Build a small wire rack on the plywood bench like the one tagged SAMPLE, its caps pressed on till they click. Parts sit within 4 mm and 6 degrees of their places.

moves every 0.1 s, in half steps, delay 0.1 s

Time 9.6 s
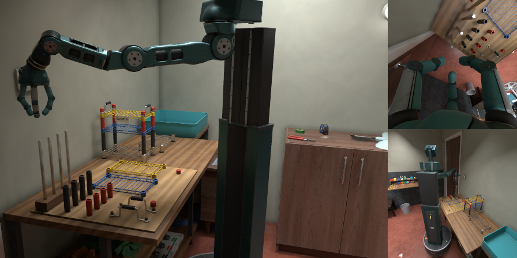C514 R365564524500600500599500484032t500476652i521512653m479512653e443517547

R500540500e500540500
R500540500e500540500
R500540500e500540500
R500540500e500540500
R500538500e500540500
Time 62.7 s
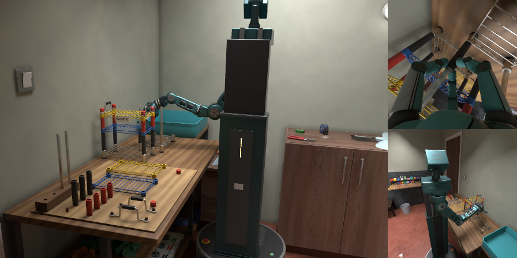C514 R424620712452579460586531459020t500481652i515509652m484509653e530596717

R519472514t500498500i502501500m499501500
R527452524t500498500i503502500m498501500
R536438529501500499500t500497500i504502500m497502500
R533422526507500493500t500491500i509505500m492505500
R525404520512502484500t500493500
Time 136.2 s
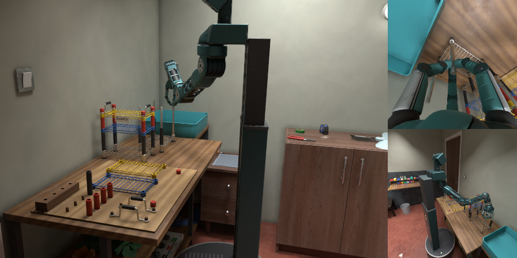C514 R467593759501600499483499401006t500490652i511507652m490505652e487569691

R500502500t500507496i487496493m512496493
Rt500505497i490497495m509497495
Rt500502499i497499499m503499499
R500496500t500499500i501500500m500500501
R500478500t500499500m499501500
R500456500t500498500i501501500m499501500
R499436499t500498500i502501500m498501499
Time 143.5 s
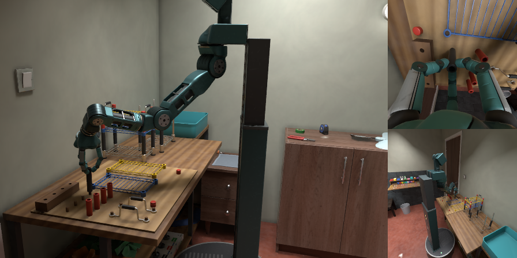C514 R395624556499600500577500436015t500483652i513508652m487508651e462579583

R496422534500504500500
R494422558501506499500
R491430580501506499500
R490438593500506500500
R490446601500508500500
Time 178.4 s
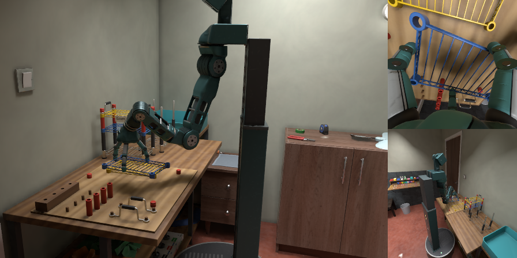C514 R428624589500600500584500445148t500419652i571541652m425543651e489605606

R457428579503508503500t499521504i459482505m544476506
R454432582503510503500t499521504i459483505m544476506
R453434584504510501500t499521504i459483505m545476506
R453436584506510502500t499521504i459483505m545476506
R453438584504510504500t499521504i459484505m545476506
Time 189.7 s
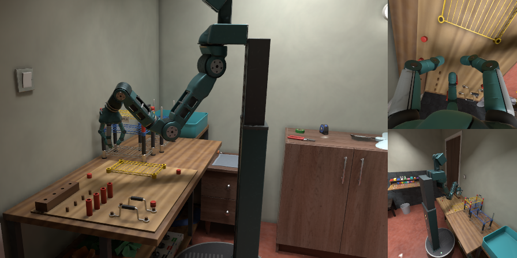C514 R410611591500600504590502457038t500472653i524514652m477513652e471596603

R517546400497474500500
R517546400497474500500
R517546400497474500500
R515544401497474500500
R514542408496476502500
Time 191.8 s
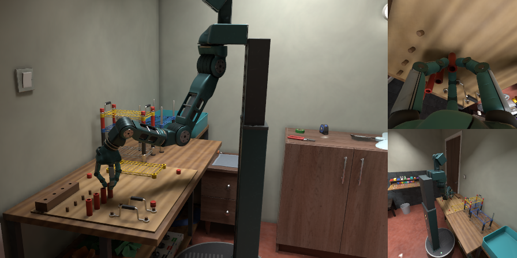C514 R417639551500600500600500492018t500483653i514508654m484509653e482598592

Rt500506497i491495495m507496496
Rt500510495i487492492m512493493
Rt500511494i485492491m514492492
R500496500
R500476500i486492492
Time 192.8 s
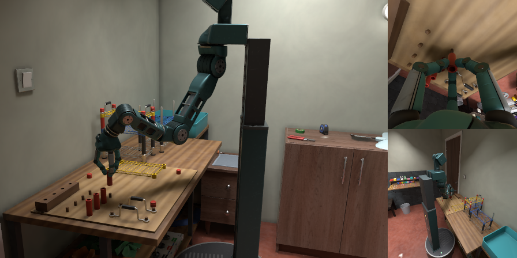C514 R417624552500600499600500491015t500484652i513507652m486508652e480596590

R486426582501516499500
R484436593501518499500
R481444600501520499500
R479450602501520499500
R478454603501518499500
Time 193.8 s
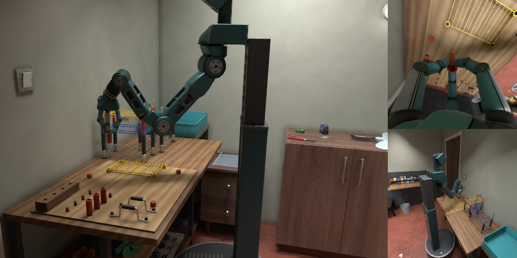C514 R406596602500600500591500459015t500484652i513507652m486508652e463590606

R468468605501518501500
R470464607501520501500
R472462606501520501500
R475460606503520503500
R479456605503522503500
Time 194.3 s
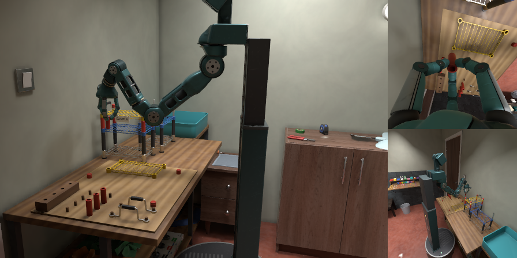C514 R398587630499600500583501444015t500484652i513507652m486508652e453583620

R482452604501522501500
R488452604500522500500
R494454607500522500500
R504458607501524501500
R511464608501524501500
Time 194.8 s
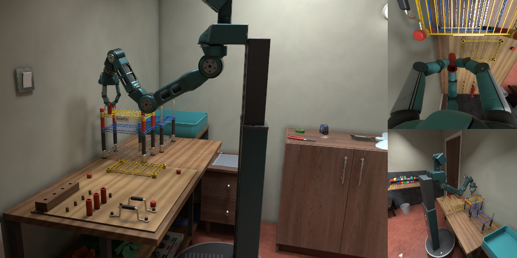C514 R394575658499600501570502428015t500484652i513507652m486508652e446572635

R522472608500524500500
R532480609499524499500
R542486607499526499500
R549490605499526499500
R556494600501524499500
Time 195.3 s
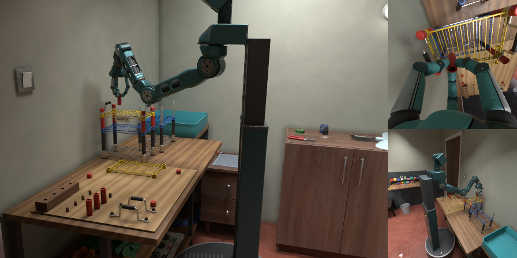C514 R401569686500600500552500414015t500484652i513507652m486508652e447564653

R561496597501524499500
R568496592500526500500
R572498591500526500500
R576500586501526501500
R581504583501526501500
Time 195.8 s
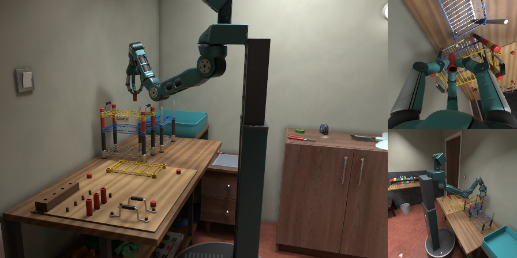C514 R418568711500600500531500405015t500484652i513507652m486508652e455563669

R585504578500526500500
R588504575499526499500
R588504575499526499500
R587506577500526500500
R583506579500524500500
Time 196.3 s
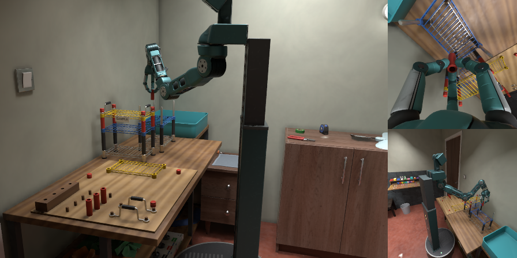C514 R441570732500600499508499400015t500484652i513507652m486508652e467563682

R580506582501524499500
R576508583501524499500
R570510581501522499500
R555506565503516500500
R538504544503512500500
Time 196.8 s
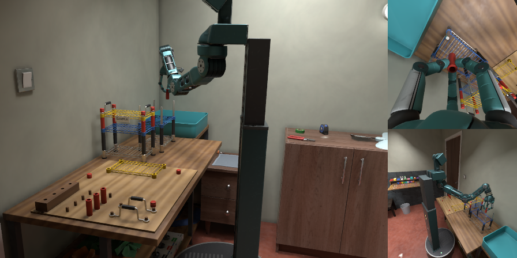C514 R460572753500600499487499401015t500484652i513507652m486508652e480559692

R518502524
hold
hold
hold
hold
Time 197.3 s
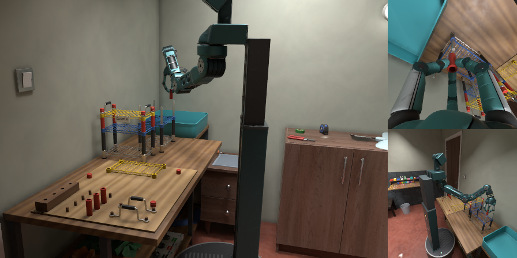C514 R464572758500600500483500401015t500484652i513507652m486508652e483557695

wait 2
R510502501
R520504502500500497500
R523506501
R516504500
R507508501
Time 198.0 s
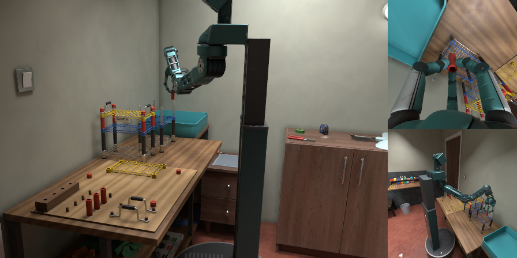C514 R467573758501600500483500401015t500484652i513507652m486508652e484558695

R501512501
R500514500
R499514499
R500510500
hold
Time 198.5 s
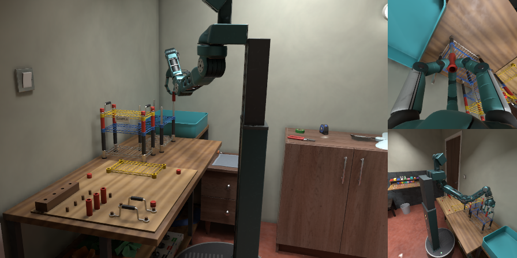C514 R468576758501600500483500401015t500484652i513507652m486508652e485561694

hold
hold
R499520499t500508497i489492494m510494495
R499542499t500507497i490493494m508495496
R500558500499500499500t500506497i492494495m507495496
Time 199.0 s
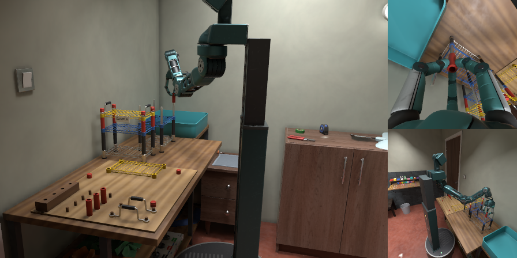C514 R468579758501600500483500401015t500484652i513507653m485508652e485561694

R500562500t500505498i492494496m506496497
R500564500i493495496m506496497
R499562499i493495496m505496497
R499554499t500505498i494495497
R501546499501500499500i494495497m505497498
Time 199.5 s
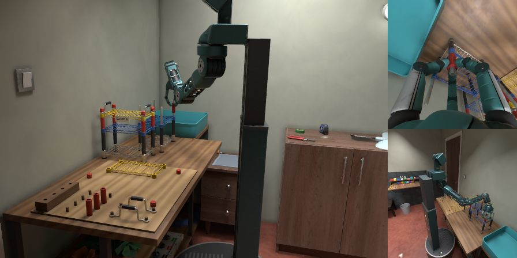C514 R468595758502600499483499401016t500484652i513508653m485509652e487570690

R501526499t500504498i494495497
Ri494495497
Ri494495497m505497498
R500502500i494495497m504497498
Rt500503499i496496498m503497499
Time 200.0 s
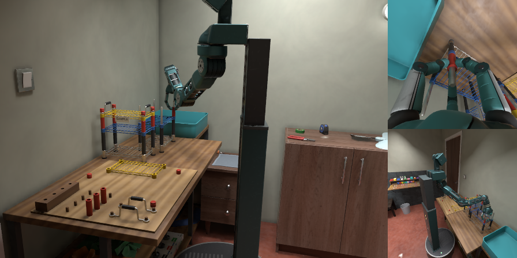C514 R468600758502600500483500401016t500483652i513508653m485509652e488573688

R500500500t500501499i499499499m501499499
R500496500t500499500i501500500m499500500
R500476500t500499500i501501500m499501500
R500454500t500498500i501501500m498501500
R500436500t500497500i502501500m498501500
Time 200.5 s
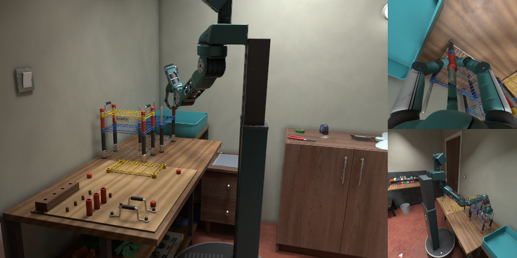C514 R468597758502600500483500401019t500482652i515509653m484509652e487572688

R500430500t500494500i506503500m495503500
R497426497t500492500i509505499m493504500
R492428491500498500500
R474434475500494500500
R455444455500490500500i502501500
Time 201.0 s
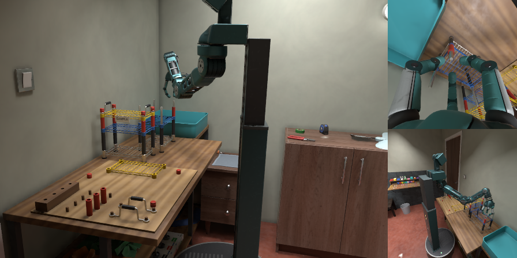C514 R466577756502600500485501401037t500473652i523514652m476514652e484562693

R437458436501486499500
R424470422501482499500
R419482417501480496500
R419488420501482496500
R417492419501482496500
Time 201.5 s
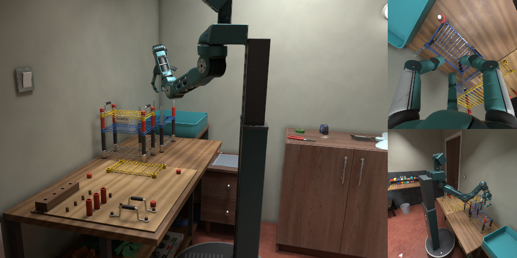C514 R449570739504600502499502400038t500473652i524514652m476514652e473563687

R417492419501482499500
R416494420503480497500
R417496421501480496500
R417498419501482496500
R420498416503482497500
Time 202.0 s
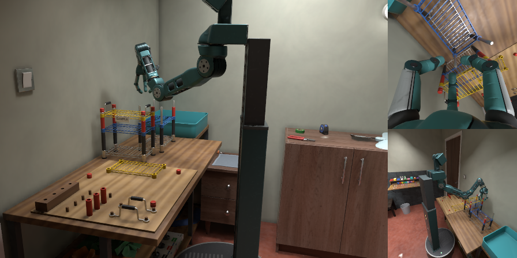C514 R428568718507600505516504401038t500473652i524514652m476514652e459564673

R425502412503480497500
R431506409503480497500
R440514404504480498500
R451522398504480501500
R465532394504478501500
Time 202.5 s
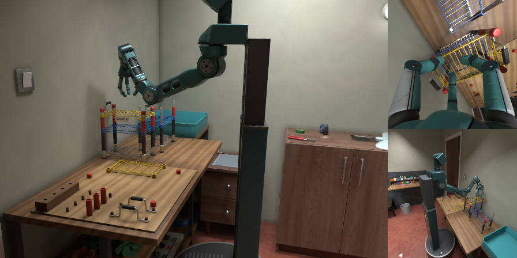C514 R410570694508599510533507406038t500473652i524514652m476514652e449565656

R477536394503478503500
R487540395502478504500
R491542393502478504500
R496542393503476503500
R499542392501476501500
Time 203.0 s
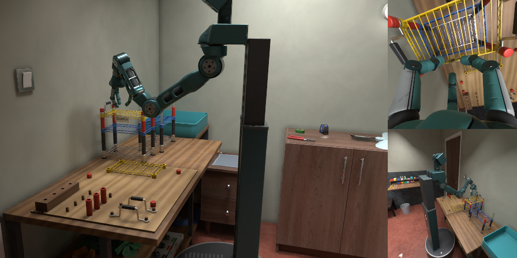C514 R405580666502599515551511415038t500473652i524514652m476514652e450577637

R504544394499478501500
R507544396497478500500
R509544396496478499500
R511544395496478496500
R511542395496478496500
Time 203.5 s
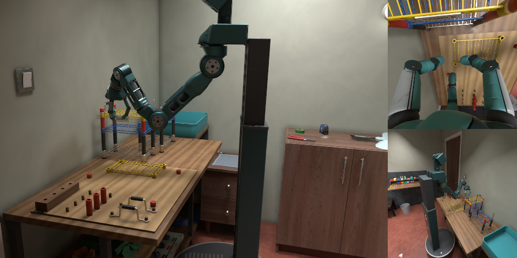C514 R406592638499599514568511427038t500473652i524514652m476514652e458588621

R511540395493478496500
R512538393493478496500
R510536392493478496500
R508536392493476496500
R509538393493476496500
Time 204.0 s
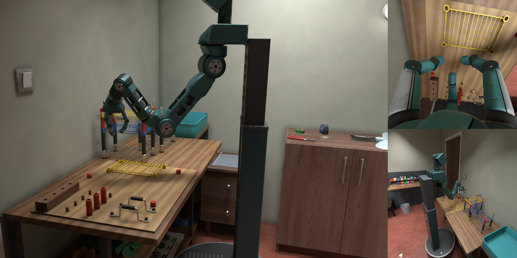C514 R410602610500600509581505442038t500473652i524514652m476514652e466593609

R509538393493476496500
R508536392494478498500
R506538391494478498500
R506540393496476499500
R505540395494476500500
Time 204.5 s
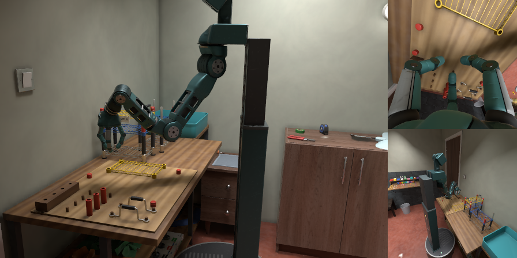C514 R412612581502600505592500460038t500473652i524514652m476514652e472595598

R505542395494476500500
R505542395494478500500
R505542395496478502500
R504542396496478502500
R504542402496478502500
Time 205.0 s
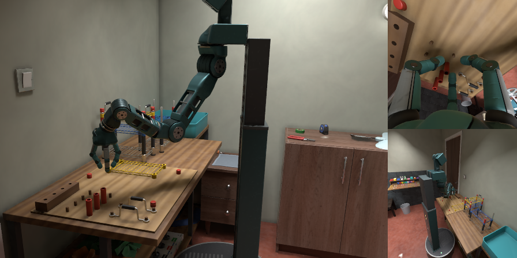C514 R414623554501600502598499480038t500473652i524514652m476514652e476593589

R502532422496482502500
R501522448497488503500
R500510473499494501500
hold
hold
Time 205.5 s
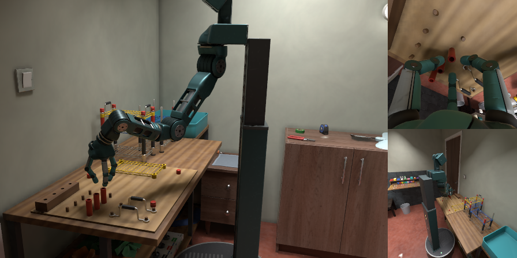C514 R414630538500600501600500492038t500473652i524514652m476514652e477590582

hold
hold
R499518501t500502500i498499500m502499500
R499536501499498501500t500505500i496498500m504498500
R499544501
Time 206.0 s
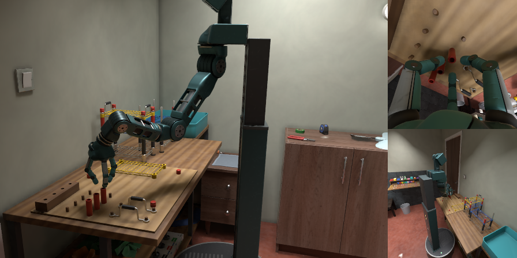C514 R414632538500600500600500492037t500474652i523513652m477513652e477590582

R499540501t500505500i496498500m504498500
R500526500t500505500i496498500m504498500
R500514500t500505500m504498500
Rt500505500i496498500m504498500
Rt500505500i496498500m504498500
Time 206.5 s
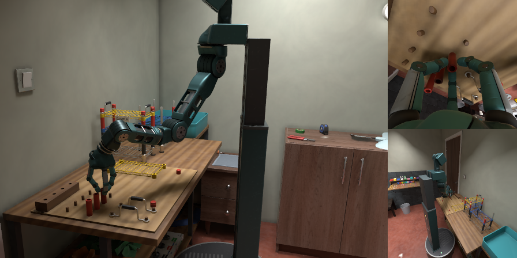C514 R414639539500600500600500493022t500482652i518510652m482510652e478591584

Rt500505500i496498500m504498500
Rt500502500i499499500m504498500
Rt500502498i496498498m504498498
Rt500506496i491495495m509495495
R500496500t500508496i490494495
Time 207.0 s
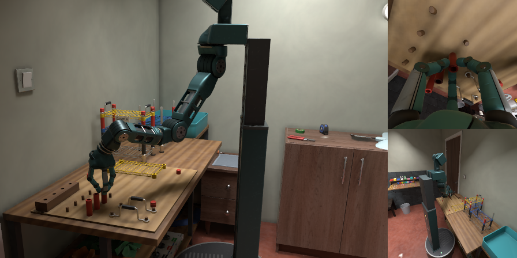C514 R414639539499600500600501493017t500485652i516509652m485508653e478591584

R500476500t500507497
R500452500
R499434504
R499426513500502500500
R498422536501506499500
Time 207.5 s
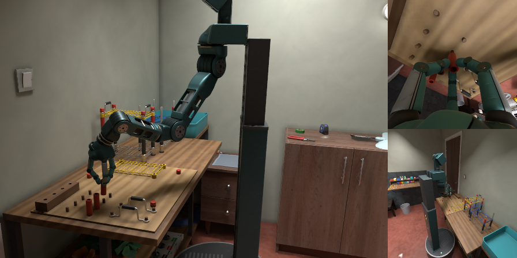C514 R414627540499600499600501492015t500486652i515509652m486508652e477590583

R497424561501512499500t500507497i490494495m509495495
R492432584500514497500t500508496i489493494m510494494
R490440598500516497500t500509496i488492493m512494494
R489448605501518499500i487492493m512493494
R489454605501518499500
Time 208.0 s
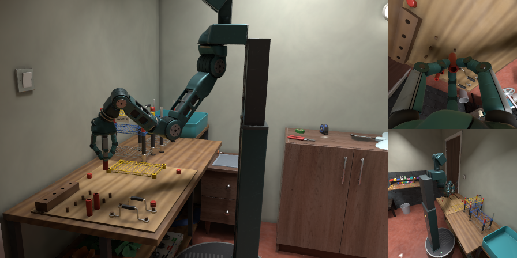C514 R412611558500600499598500481015t500486652i515509652m486508652e473590587

R487458606501518499500
R485460607501518499500i487492493
R484462609501518499500
R481464609503518500500
R478468609501518501500
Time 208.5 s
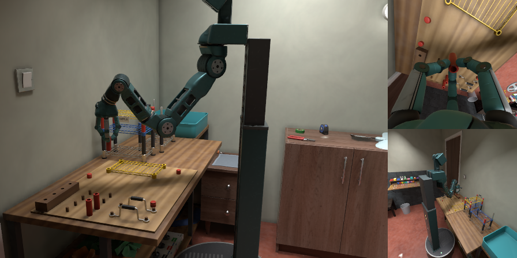C514 R408599589500600499593499464015t500486652i515509652m486508652e465590600

R477472610501518501500
R474472611501518501500
R473472609503518503500
R474472608503518503500
R475468606501518501500
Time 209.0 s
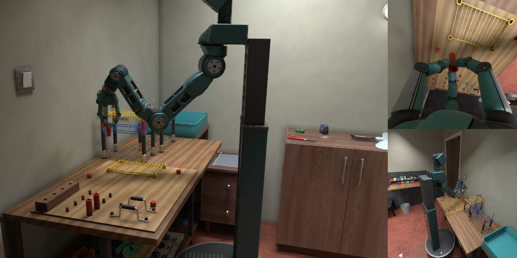C514 R401592615499600500587501450015t500486652i515509652m486508652e458587611

R475462606501518501500
R477460608501518501500
R479456605501518501500
R484454603501520501500
R488452604501522501500
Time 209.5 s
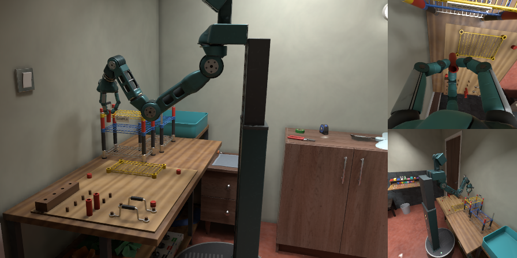C514 R395582643498600501577502437015t500486652i515509652m486508652e450579627

R495452605500522500500
R505456606500522500500
R514464608500522500500
R524474609499522499500
R532482609497522500500
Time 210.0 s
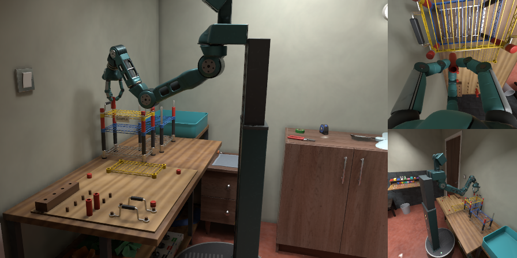C514 R396571671499600501563501422015t500486652i515509652m486508652e445568643

R542488607497522500500
R547490603500522500500i487491493m512494493
R551494602500522500500i487491493m512494493
R553496603500522500500i487491493
R552500605500520500500i487491493m512494494
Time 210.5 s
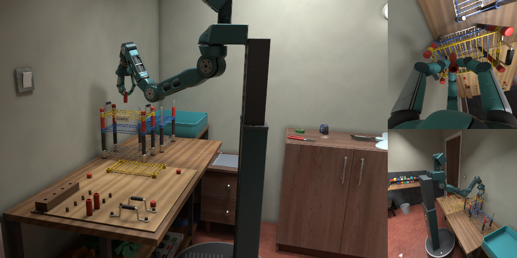C514 R407569699499600499546499411014t500486652i515509652m486508652e450563661

R549502605500518500500i487491493m512494494
R549504605500516500500i487491493m512494494
R546504605501514499500i488491493m512494494
R546506605501512499500i488491493m512494494
R545506606503512500500i488491493m512494494
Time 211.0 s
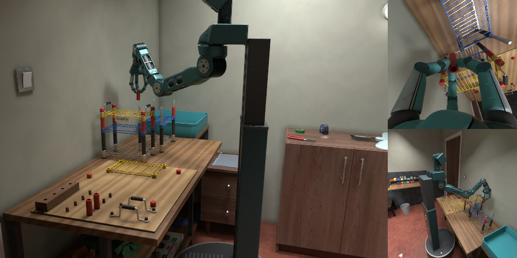C514 R419570726500600498533498405014t500486652i515509652m486508652e459558677

R545506606503512500500i488491493m512494494
R542506607503512500500i488491493m512494494
R540508605503512500500i488491493m512494494
R536508598501512501500i488491493m512494494
R529504579501510501500i488491493m512494494
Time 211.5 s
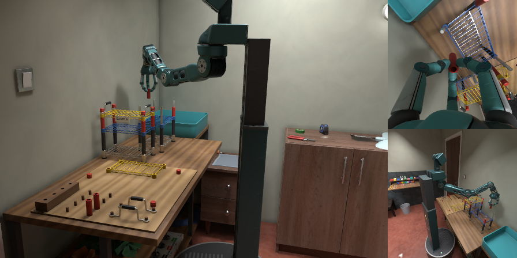C514 R432572757500600499521499402015t500486652i515509652m486508652e469543692

R519502557503506500500i488491493m512494494
R507500528i488491493m512494494
R501500508t501509496i488490493m512494494
R497500500501500501500t501509496i488490493m512494494
Rt501509496i488490493m512494494
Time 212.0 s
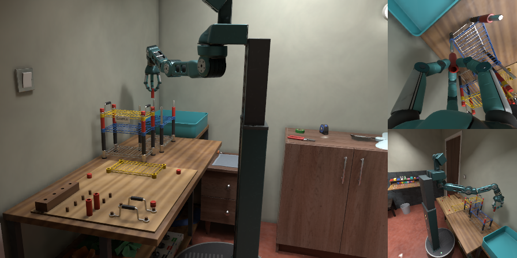C514 R434572764500600500518499402014t500486652i515509652m486508652e471535695

Rt501509496i488490493m512494494
Rt501509496i488490493m512494494
Rt501509496i488490493m512494494
Rt501509496i488490493m512494494
Ri488490493m512494494
Rt501509495i488490492m512494493
R501500501t501509495i488490492m512494493
R506502505500500497500t501509496i488490493m512494494
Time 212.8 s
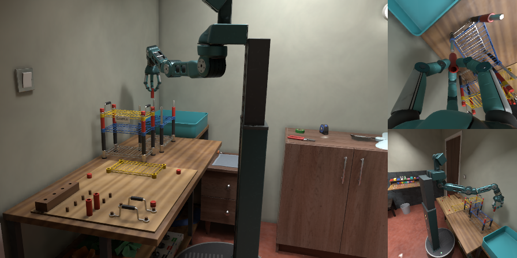C514 R434572764500600500518500402014t500486652i515509652m486508652e471535694

R510504509t501509496i488490493m512495494
R510504509500500497500t501509496i488490493m512495494
R508504509t501509496i488490493m512495494
R503508505t501509496i488490493m512495494
R501512501t501509495i488490492m512495494
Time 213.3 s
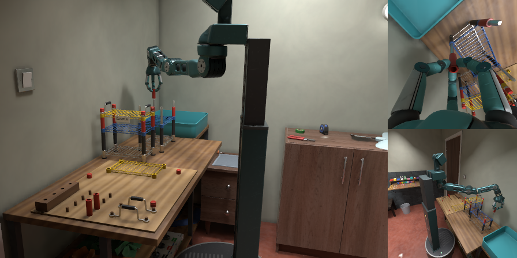C514 R436573766502600499518499402014t500486652i515509652m486508652e472532695

R499516499t501509495i488490492m512495494
R500514500t501509495i488490492m512495494
R500510500t501509496i488490493m512495494
Rt501509496i488490493m512495494
Rt501509496i488490493m512495494
